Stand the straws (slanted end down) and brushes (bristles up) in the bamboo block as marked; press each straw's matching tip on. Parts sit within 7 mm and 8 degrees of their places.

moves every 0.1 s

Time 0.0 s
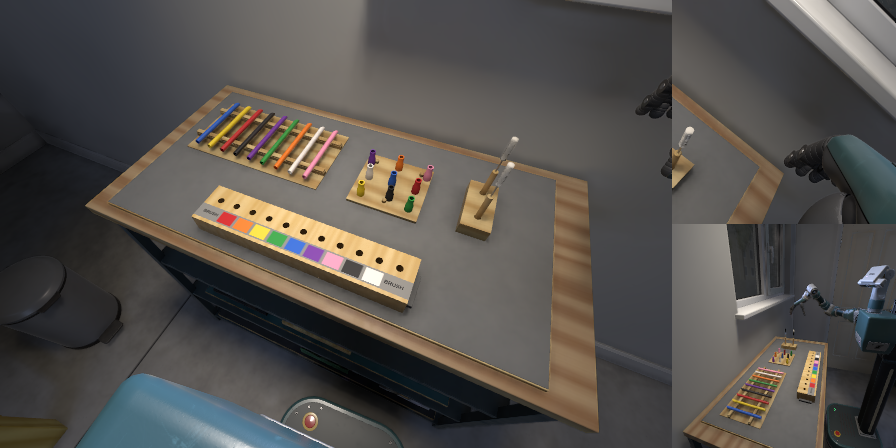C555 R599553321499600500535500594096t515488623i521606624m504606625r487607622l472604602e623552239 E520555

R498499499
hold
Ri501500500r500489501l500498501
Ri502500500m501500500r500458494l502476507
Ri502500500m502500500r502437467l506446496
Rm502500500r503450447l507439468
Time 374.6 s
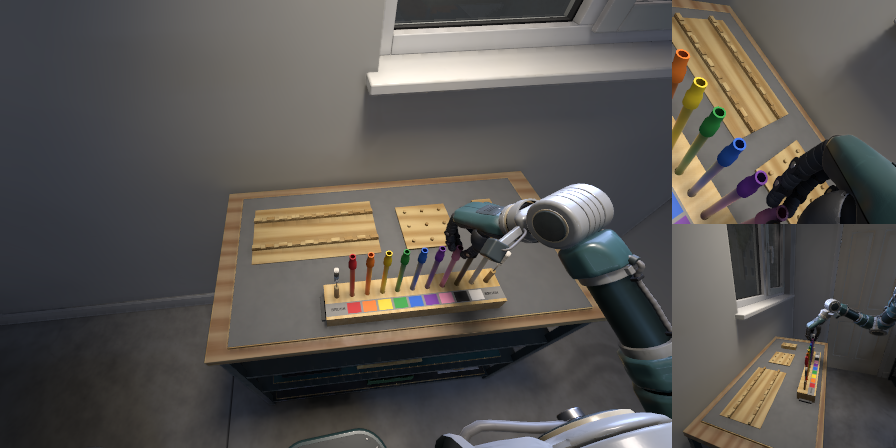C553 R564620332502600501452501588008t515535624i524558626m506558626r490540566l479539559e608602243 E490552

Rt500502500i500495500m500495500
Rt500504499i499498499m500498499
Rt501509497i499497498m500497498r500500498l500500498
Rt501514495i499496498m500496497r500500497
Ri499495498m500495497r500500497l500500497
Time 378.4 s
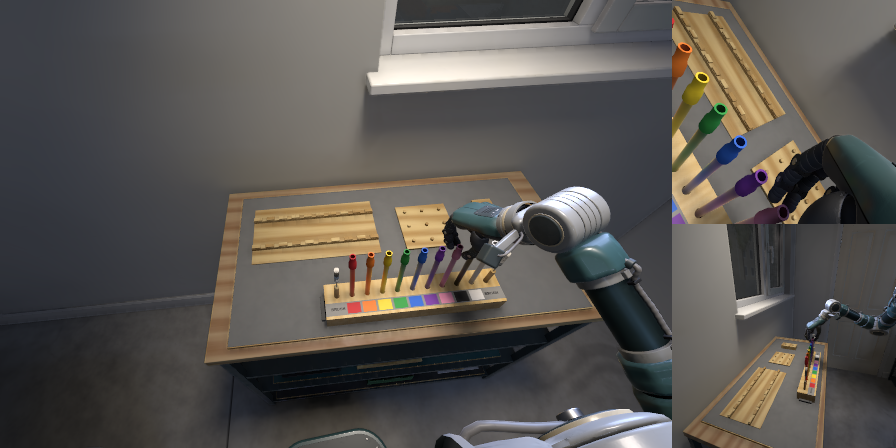C553 R564621332505600503451500587017t515531624i524563625m506562625r490541565l478539558e608602242 E490552

R500498499497505503500r500500502l501500502
R500498499497505503500
R499498499498503502500
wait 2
R499500499500500500500
hold
Rt500505500i500495500m500495500
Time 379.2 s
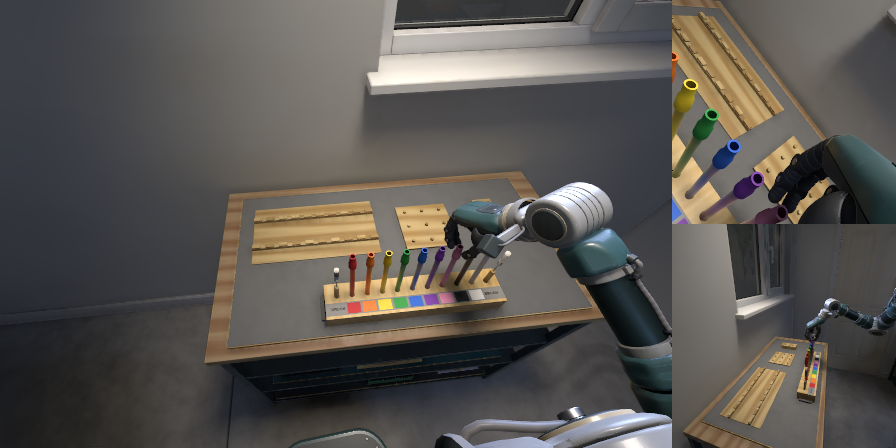C553 R564620332501600499456501590017t515531624i524563625m506562625r490541566l479539560e608602243 E490552

hold
Ri500494500m500494500
Rt500504500i500494500m500494500
Rt500499500i500494500m500494500
Rt500503499i500498499m500499499
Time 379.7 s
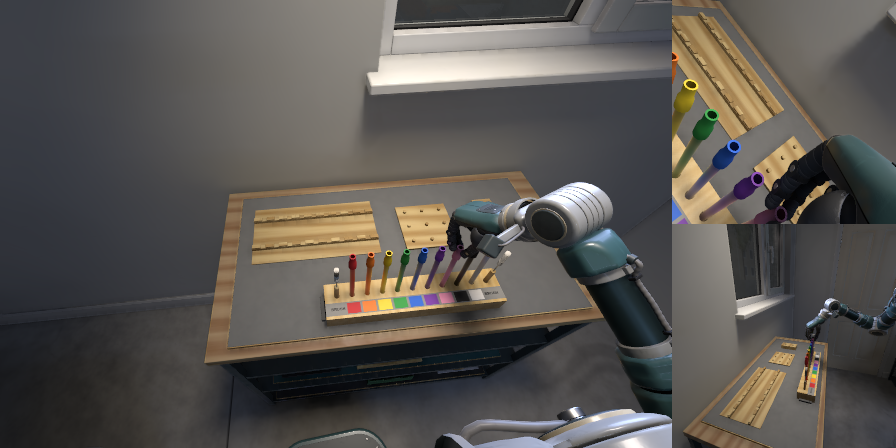C553 R564620332501600499456501590007t515534625i524555626m507555626r490541566l479539560e608602243 E490552

Rt501510497i499498498m500498498r500500498l500500498
Rt501516495i499498498m499497497r500500497
Rt501514496i499496498m499495497l501500497
R499499498t501512496i499493498m499493497r500500497l501501497
Rr500500497
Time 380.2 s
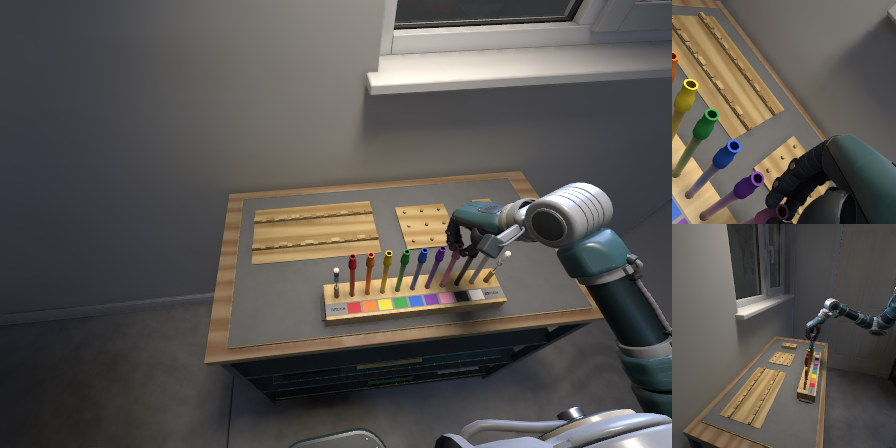C553 R564620332501600499456501590004t515537624i524557625m506555625r490541563l479539556e608602243 E490552

Rr500500497l501500498
Ri498493497m500495497r500500497l500500498
hold
Rm500495498r500501497l500500498
hold
Rr500501498l500501498
R499499499501498500500
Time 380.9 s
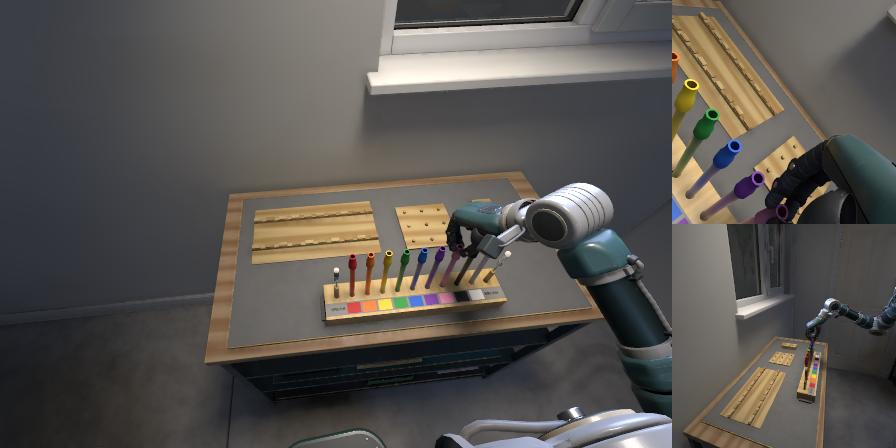C553 R564620332501600499456501590003t515537624i524556625m506555625r490541558l479540552e608602243 E490552

R499499499501495499500r500501498
R499498498502493498500
R499497498502492497500r500501499l500501499
R500497498502492497500
R500498498502495498500
